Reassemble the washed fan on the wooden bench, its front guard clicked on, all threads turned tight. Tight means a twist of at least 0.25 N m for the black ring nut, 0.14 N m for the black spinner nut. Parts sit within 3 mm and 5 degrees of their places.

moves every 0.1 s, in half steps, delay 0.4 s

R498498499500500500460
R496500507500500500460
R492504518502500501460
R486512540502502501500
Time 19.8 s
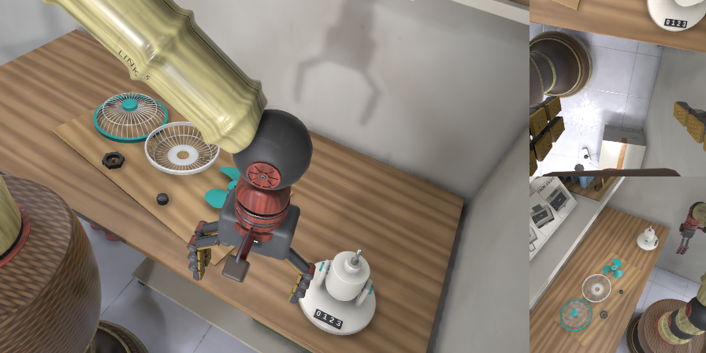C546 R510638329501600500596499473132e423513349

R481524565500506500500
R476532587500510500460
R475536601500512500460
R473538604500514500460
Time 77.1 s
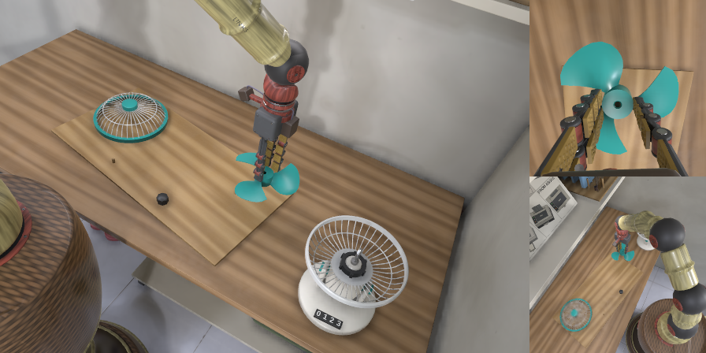C546 R523662417500600501451500413040e446529382

R570460418500460500500
R571470416498460499500
R572474414498458499500
R572482414499458497500
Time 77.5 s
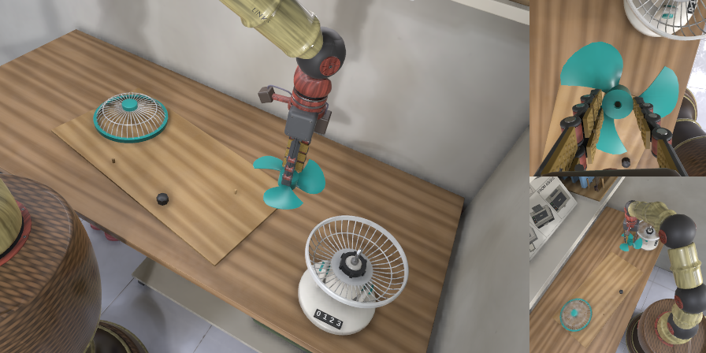C546 R535650402500600501477500403040e449528375

R572488414501460498500
R568496417501460498500
R565498422499460497500
R553506436499458497500
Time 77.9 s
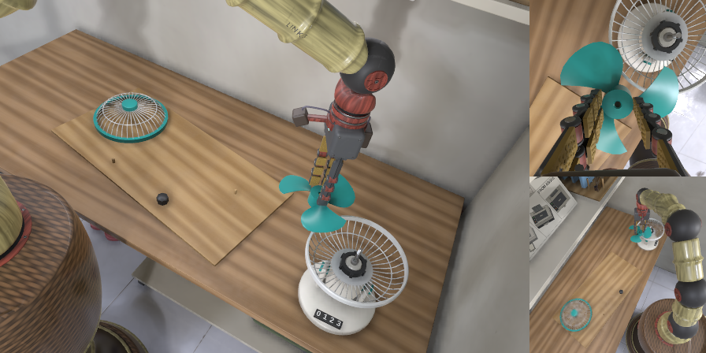C546 R550645385500600500506500400040e456531368

R538514453498460499500
R521516471498464499500
R511514485498472499500
R502504492501484498500
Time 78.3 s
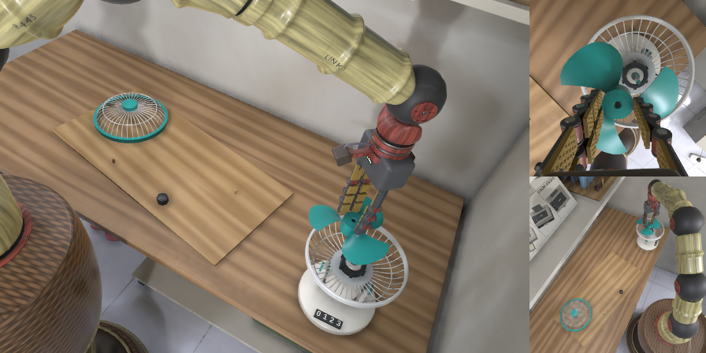C546 R564645370500600500534500406039e466538362

R498500496501494498500
hold
hold
hold
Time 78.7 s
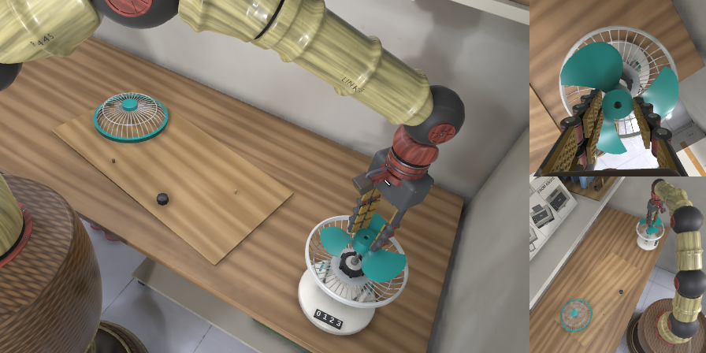C546 R567649366500600500552500414039e469541361

R498502499
R497510498
R497526498
R497538498
R497546498
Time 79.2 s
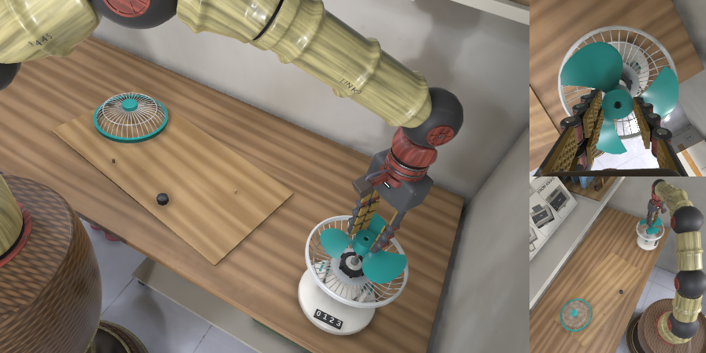C546 R567649366500600500552500415039e469541361

R497544498
R497532498
R497518498
hold
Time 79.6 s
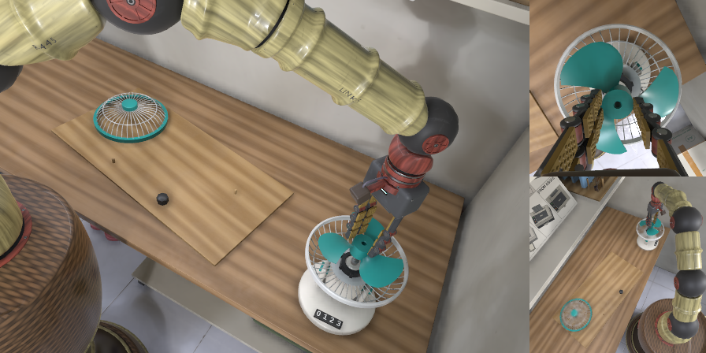C546 R567655366500600500552500415040e471544361

hold
R497498498499500502516
R497494498
R497492498
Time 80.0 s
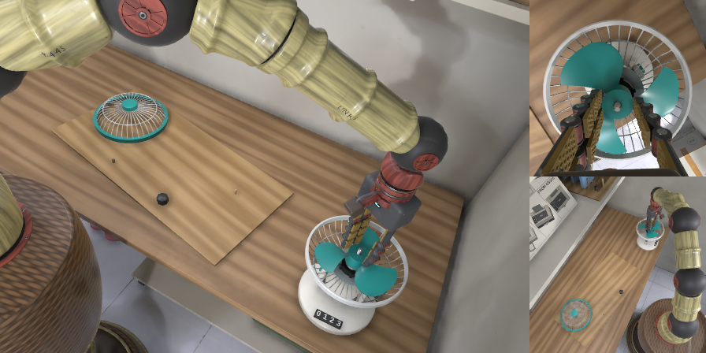C546 R567661366500600500552500415040e472546361

hold
hold
hold
hold
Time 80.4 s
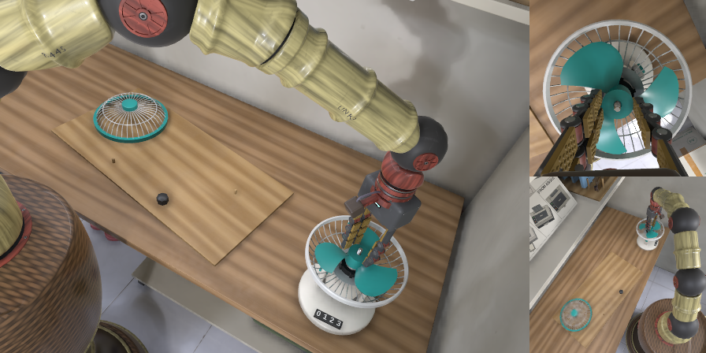C546 R567661366500600500552500415039e472546361

hold
hold
R496484500501500498488
R492470502501498498500
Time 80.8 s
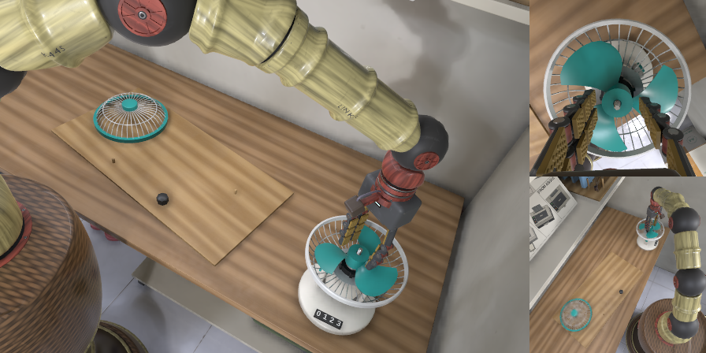C546 R567661365500600500552500415056e472546361

R472456514500488500500
R446454527500476500500
R419472541500468500500
R402494550502464501500
R393512554501462503500
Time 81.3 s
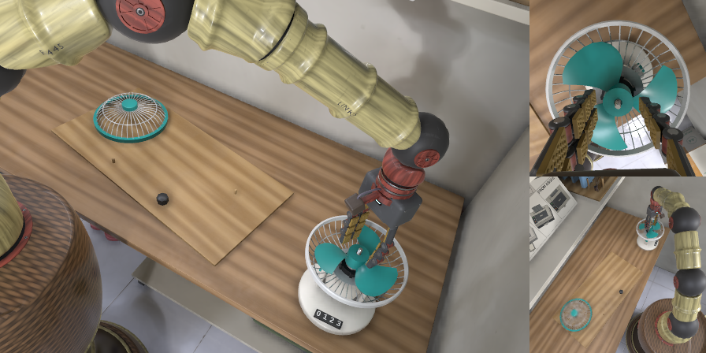C546 R567658366501600500553500415056e470543361

R396516554501462503500
R396518554502462501500
R396520554502464501500
R396526554500464500500
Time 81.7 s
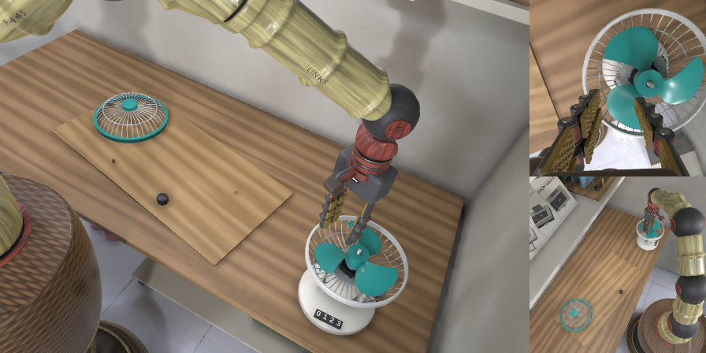C546 R550654375501600500570499429044e457533365

R400534551499464502500
R400542551501462503500
R402544550502462501500
R401544549502462501500
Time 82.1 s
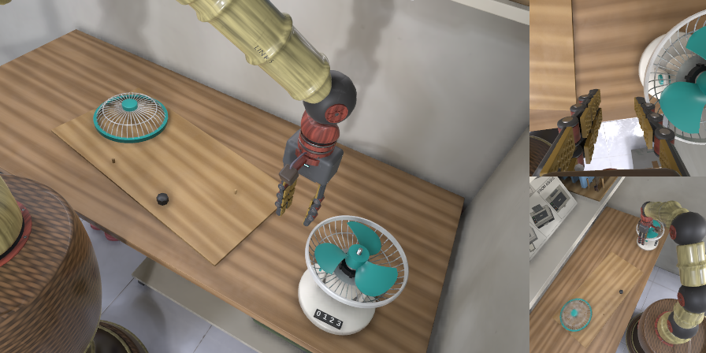C546 R530659386501600500586499449044e445527369

R402542548502464501500
R403542549502464501500
R402544550502464501500
R402544550501462503500
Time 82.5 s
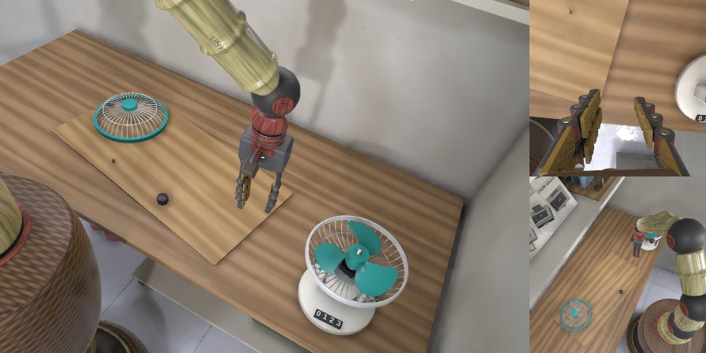C546 R511668397501600500596499474044e438525374

R402544550502462501500
R402544550502462501500
R403544549502464501500
R407542546502464501500
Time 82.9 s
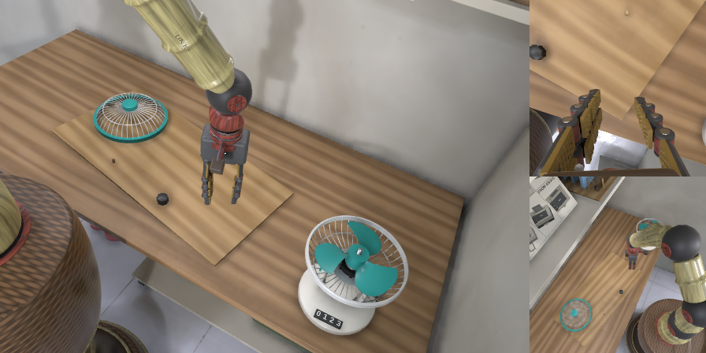C546 R491677407501600500600499499044e433525380

R415540544502464501500
R428538537502462501500
R447534529502464501500
R465526517502468501500
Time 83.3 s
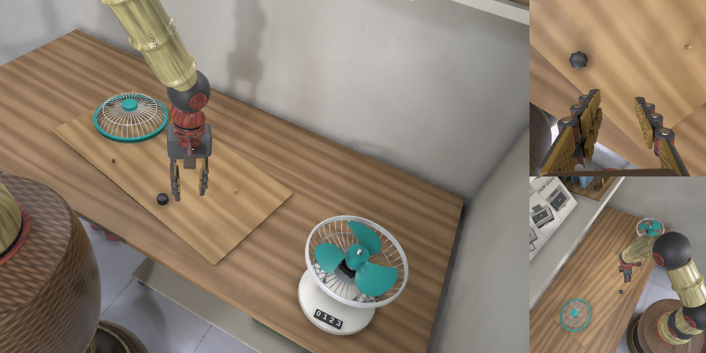C546 R472687418501600499597500525044e429528388

R482516508502474501500
R492506502502484501500
hold
hold
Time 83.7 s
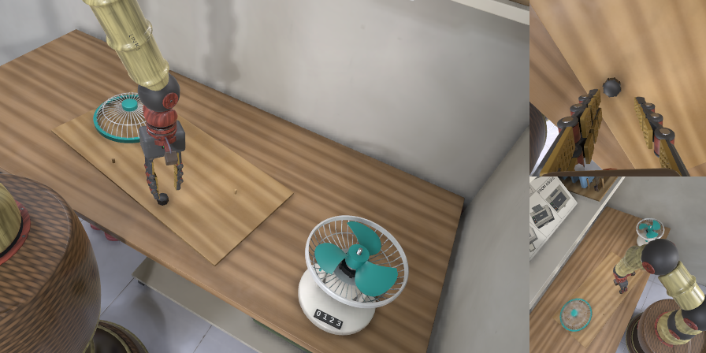C546 R459695425501600499588500548044e427531395

hold
hold
hold
R501498498
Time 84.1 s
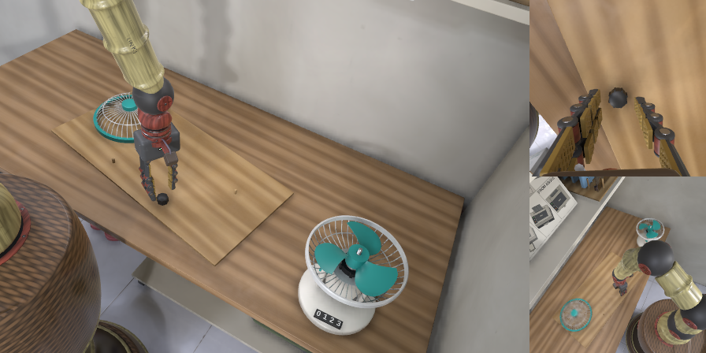C546 R457697426500600500582500557044e427532395

hold
hold
hold
R498508499500504500500
R498522496500506500500
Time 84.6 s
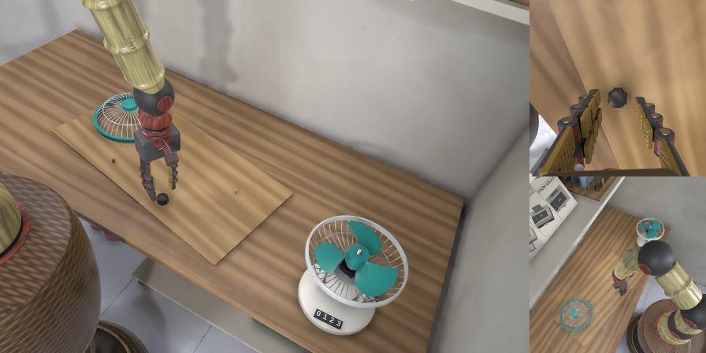C546 R458697426500600500582500557044e427532395

R498536496500508500500
R499538497500508500476
R498528499500510500500
R498516499500510500500
hold
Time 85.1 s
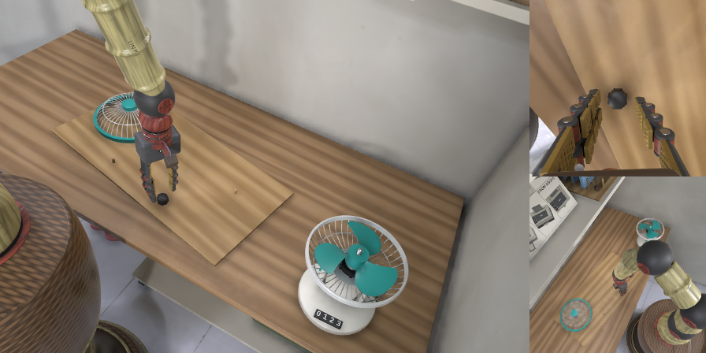C546 R458700425500600500584500554044e430535398

hold
hold
hold
hold
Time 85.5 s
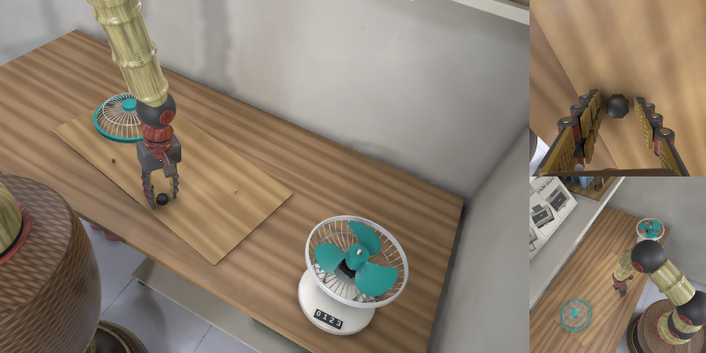C546 R458706426500600500587500549041e432538400

hold
hold
R499484497
R503468495
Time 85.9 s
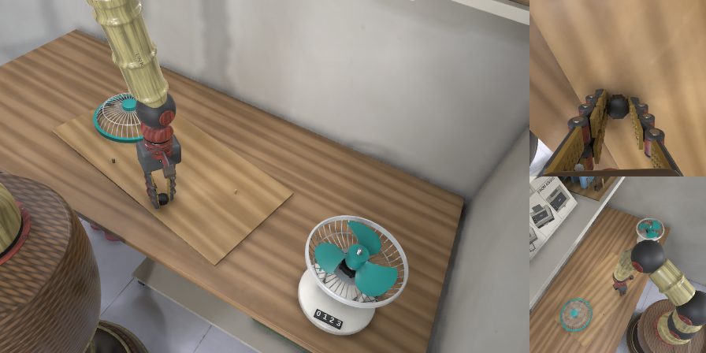C546 R458706425500600500587500549028e432538400

R519444488502498501500
R538430478500494500500
R565428463500492500500
R584436453500492500500
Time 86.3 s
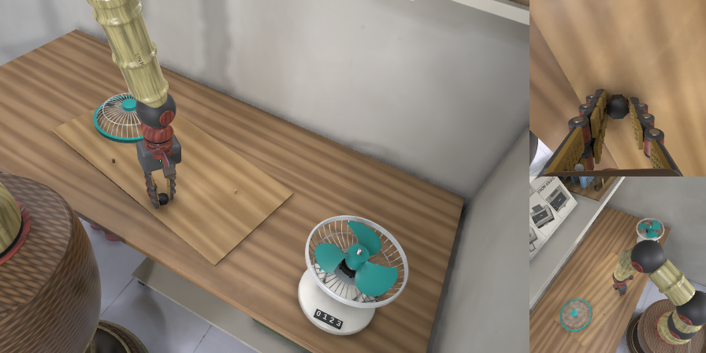C546 R458704425500600500587500549028e431536399

R596442449500492500500
R597444447498492499500
R597444447498490499500
R595444446498490499500
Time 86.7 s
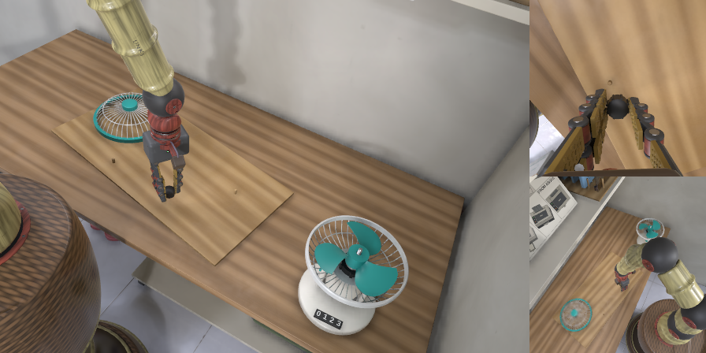C546 R467691420500600501585500552028e430529388

R595444446498490499500
R595444446498492499500
R597444447498492499500
R597444447498492499500
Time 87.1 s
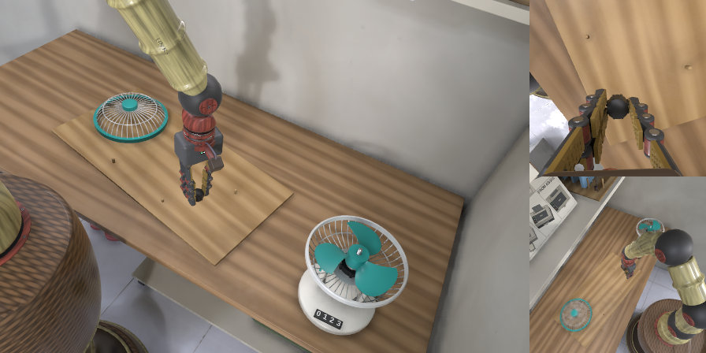C546 R487680410499600501582500557028e434526379

R596444449499490497500
R594444448499490497500
R592444447498490499500
R595446446498492499500
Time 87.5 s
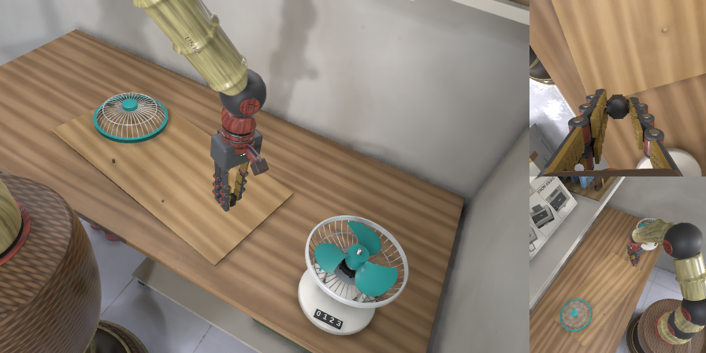C546 R506670399499600501579500562028e439525374

R598452445498492499500
R599460443501492498500
R602468443501490498500
R602476443499490497500
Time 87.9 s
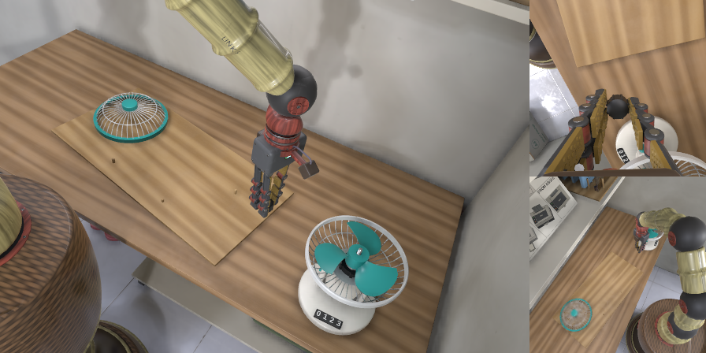C546 R525659389499600500574501567028e446526369

R599484443499492497500
R592492447499492497500
R576504456499492497500
R558512466499490497500
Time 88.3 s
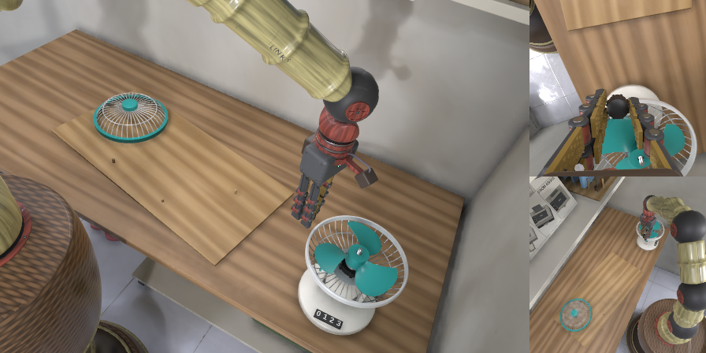C546 R546652377499600501570500571028e457532365

R534516480501492498500
R515514490501494498500
R503506495
hold
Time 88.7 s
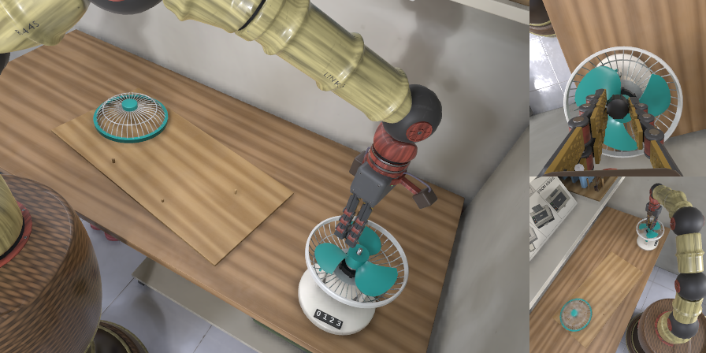C546 R564652367499600500566501575028e468541361

hold
hold
hold
R497504501
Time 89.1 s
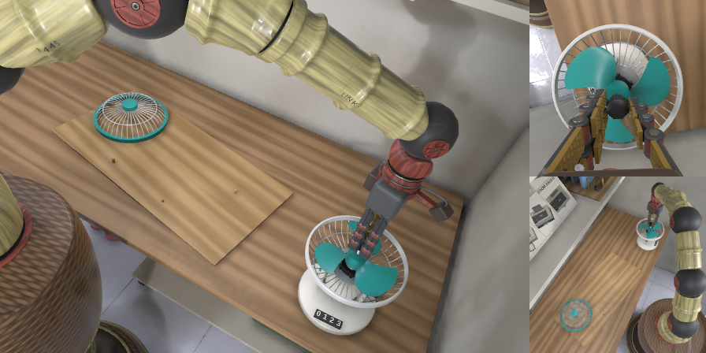C546 R568655366500600500563500578028e471544361

R496508500
R496514500
R497514498
R497516498
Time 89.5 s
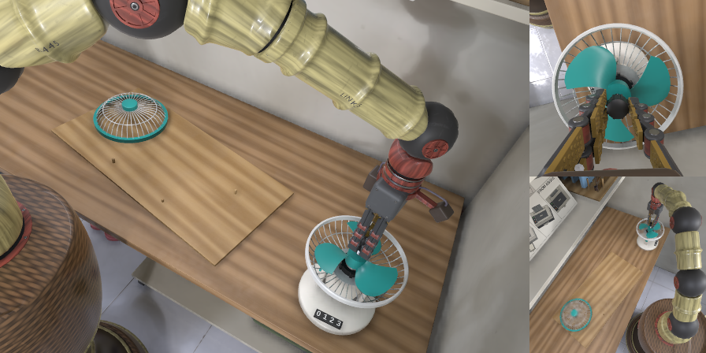C546 R568655366500600500563500578028e471544361

R497520498
hold
hold
R498512499
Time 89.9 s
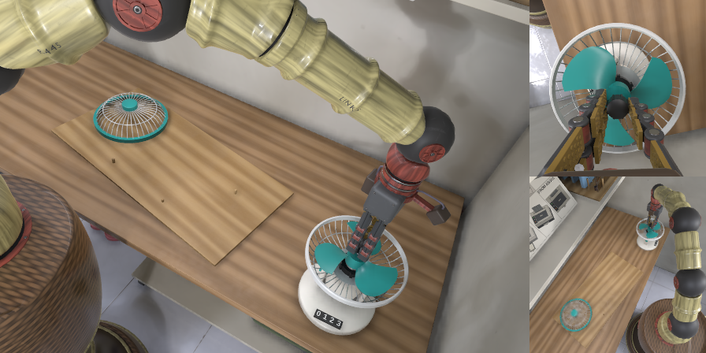C546 R567657366500600500563500578028e471545361

R498504499
R497502498
R495500497
hold
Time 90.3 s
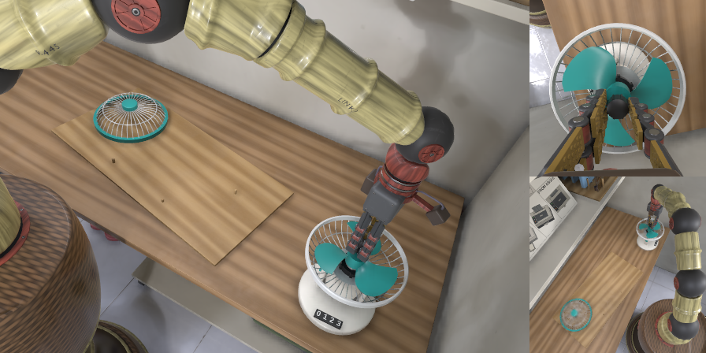C546 R567657366500600500563500578028e472546361

R496500500
R497500498
R498500499
R498500496
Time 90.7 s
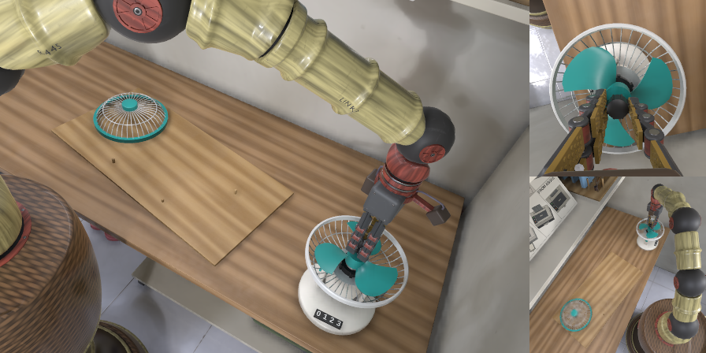C546 R567657366500600500563500578028e471545361

hold
R498502496
hold
R497506498
R497508498
R497514498
R497518498
R498512499
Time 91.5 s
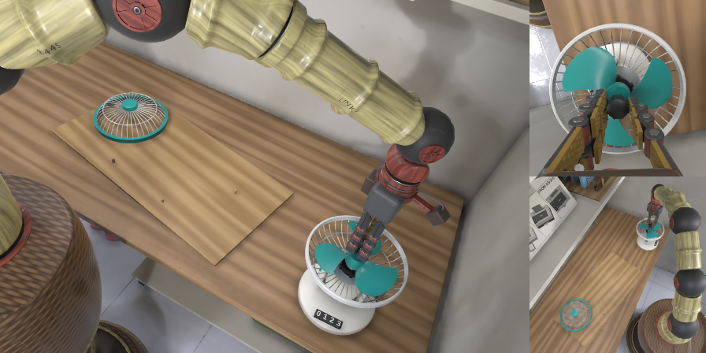C546 R567657366500600501563500578028e472545361

hold
hold
R499504497498544499500
R499502497498588499500
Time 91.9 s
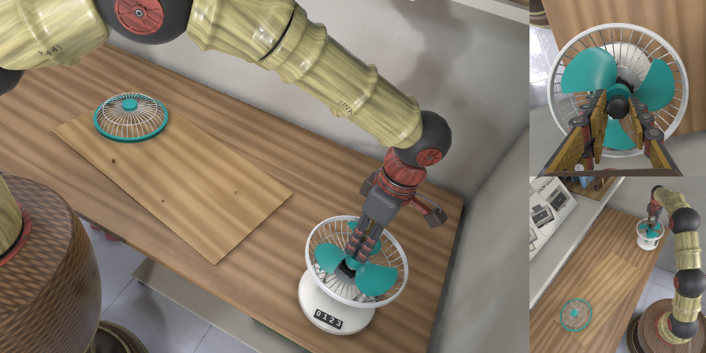C546 R567659366500600500563500578028e472546361

R498502499498614499500
R497502498497616501500
R497502498497616501500
R497502498497616501500
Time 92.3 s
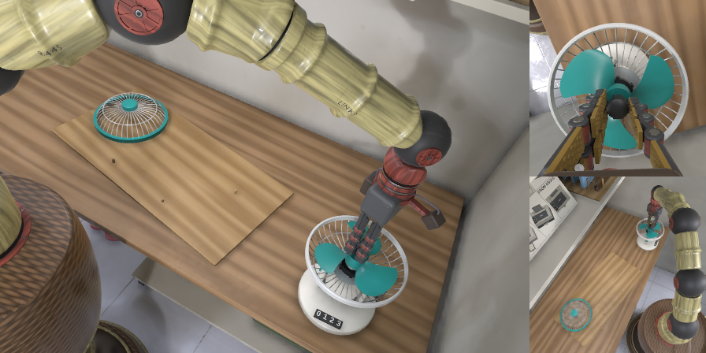C546 R567659366500600500582500558028e472546361

R497502498497616501500
R497502498499616502500
R497502498499618502500
R496502500500618500500
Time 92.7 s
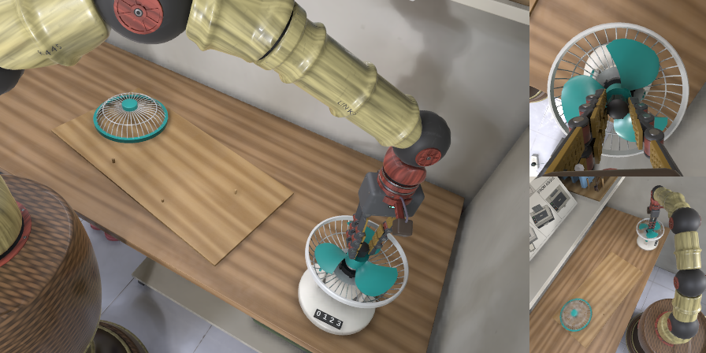C546 R567659366500600500598500483028e472545361

R494502499499616502500
R494502499499616502500
R494502499499618502500
R494502499500618500500
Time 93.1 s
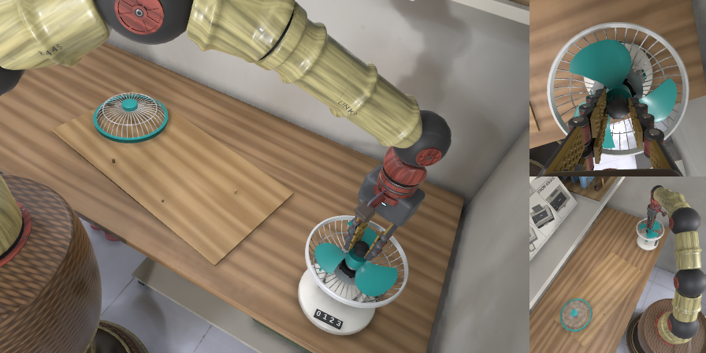C546 R567659366500600500556500417028e472545361

R495502502497616501500
R495502502499616502500
R495502502499616502500
R495502502499618502500
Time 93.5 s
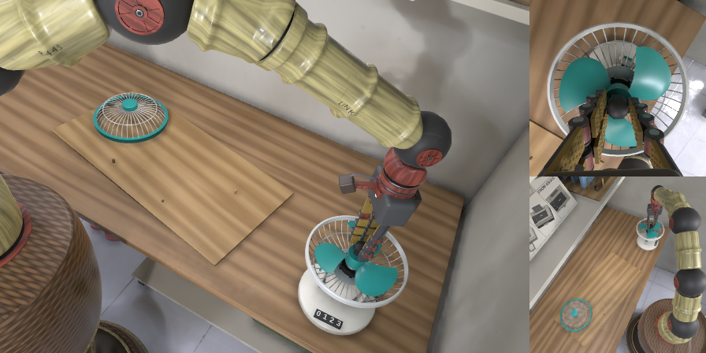C546 R567659366500600500480501402028e472545361

R495502502499618502500
R496502502499616502500
R496502502499616502500
R496502502499616502500
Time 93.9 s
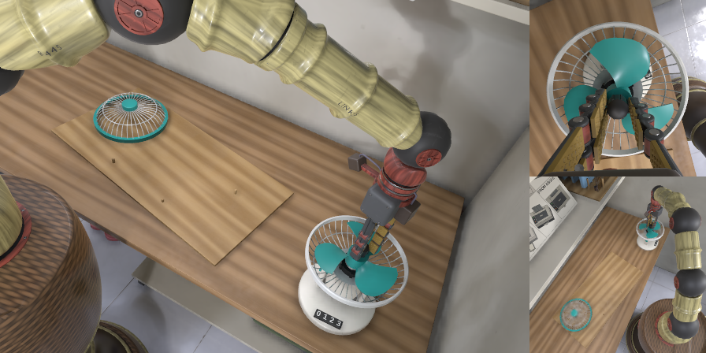C546 R567659365500600500416501445028e472545361

R496502502499618502500
R498502503499618502500
R498502503499616502500
R499500502499612502513
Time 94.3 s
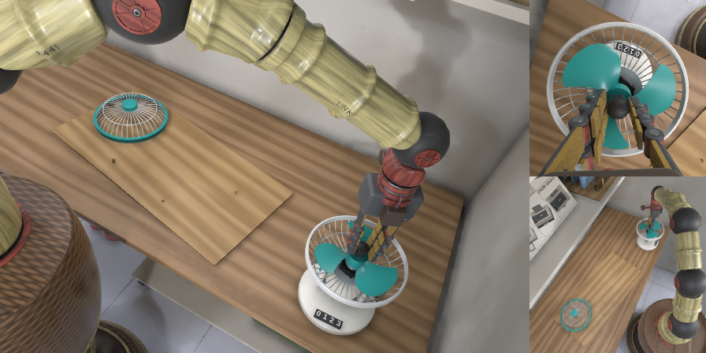C546 R567659365501600500402501522028e472545361

R499498502499590502500
R499498502500562500500
R499498502500532500500
hold
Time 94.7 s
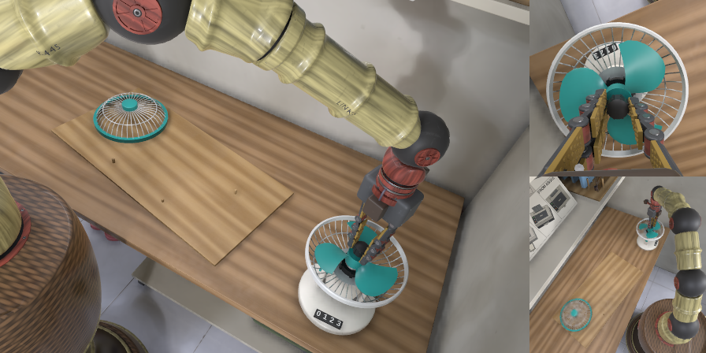C546 R567659366500600500446500584028e472546361

R497494498
hold
hold
hold
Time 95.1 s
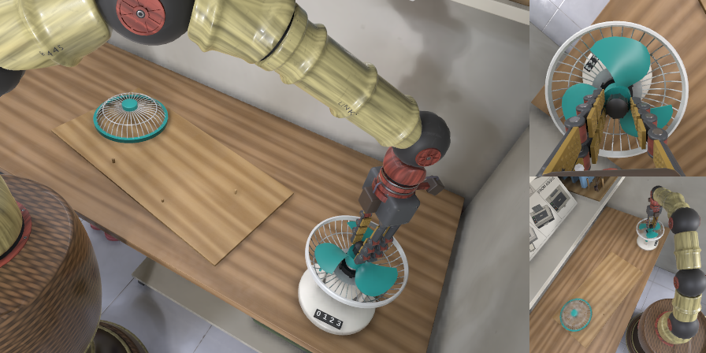C546 R567660366500600500472500596040e472546361

hold
hold
R498496499500456500500
R497496498501412498500
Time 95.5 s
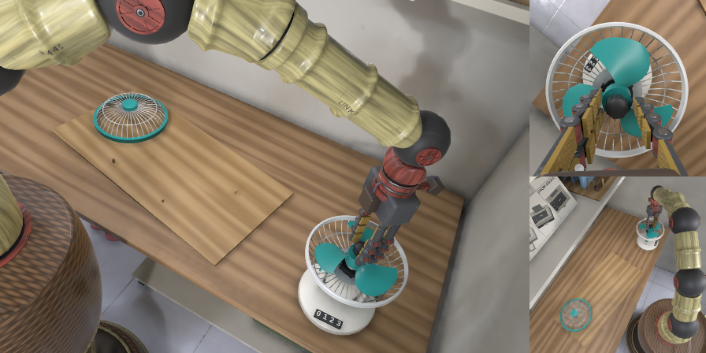C546 R567659366500600500472500596041e472545361

R497496498503388499500
R496496500502386501500
R498496499502384501500
R498496499500384500500
R497496498501384498500
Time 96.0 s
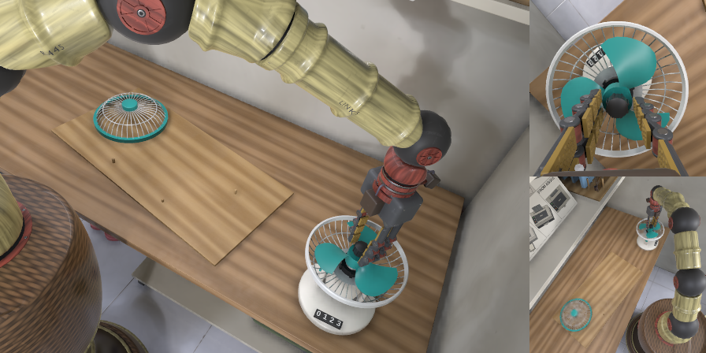C546 R567659366500600500439500579041e472545361

R496496500503384499500
R497496498502386501500
R498496496502386501500
R498496499500384500500
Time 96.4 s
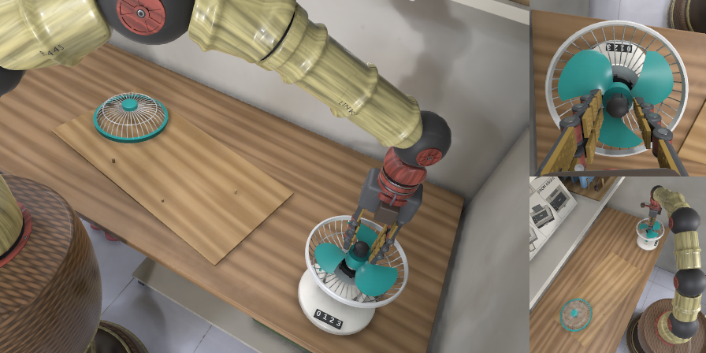C546 R567659366500600499401500512041e472545361

R497498498501384498500
R496496500501384498500
R497496498502386501500
R498494499502386501500
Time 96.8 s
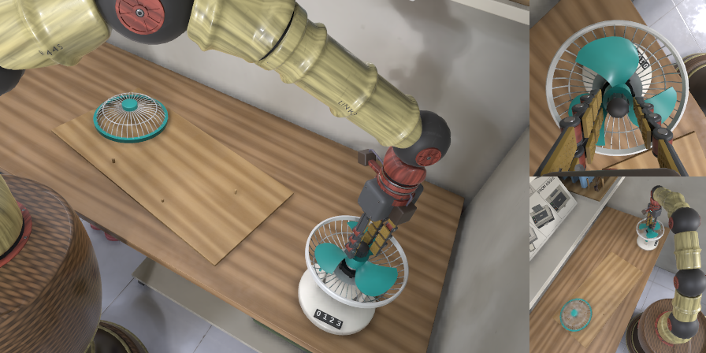C546 R567659366500600500422500437041e472545361

R499496497502384501500
R497496498501384498500
R497496498501384498500
R497496498500384500500
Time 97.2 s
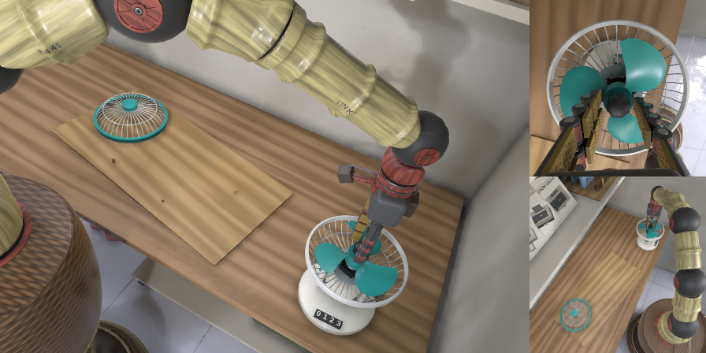C546 R567659366500600500490500400041e472545361

R498496499500384500500
R498498499502386501500
R497498498503386499500
R497496498503386499500
